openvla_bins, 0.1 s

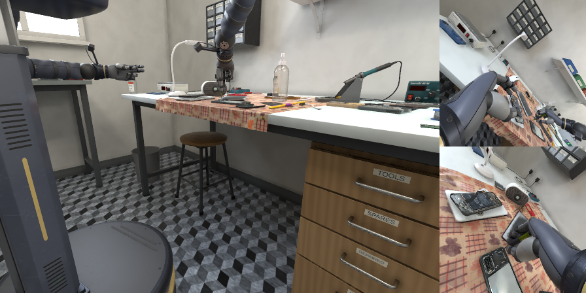R 7 -252 971, 1 90 43, -1 -43 90, 2, tips 15 39 124, 24 57 125, 5 55 124, -10 43 56, -22 42 51. L -383 -368 1047, 97 7 -23, -24 29 -93, 35, tips 15 -22 124, 24 -72 125, 6 -72 125, -10 -40 66, -22 -39 59. Base. Camera 856, 0 -96 -29

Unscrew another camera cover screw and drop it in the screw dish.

128 128 128 128 113 123 0 128 128 128 128 128 128 128 128 128 128 128 128 128 128 128 128 128 128 128 128 128 92 128 128 128 128 128 128 128 128 128 128 128 128 128 128 128 128 128 128
